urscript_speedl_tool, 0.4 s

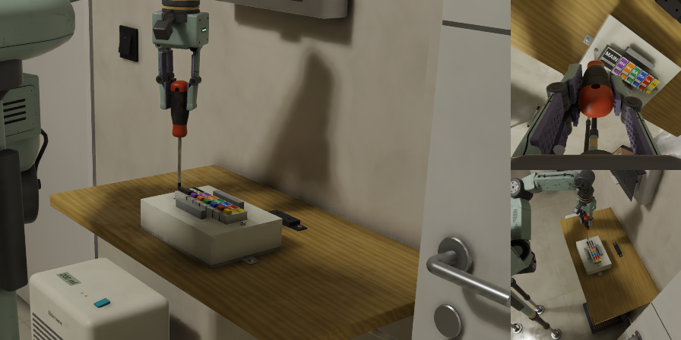R -120 311 1444, 0 100 0, 94 0 -33, 30. Base. Camera 543, 1 29 96, 100 -3 0

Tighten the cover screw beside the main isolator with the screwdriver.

speedl(in_tool([0.002, 0.001, 0.021, 0.00, 0.00, -1.44]), a=5)
rq_move(212)
set_base([0.000, 0.000, 0.000])
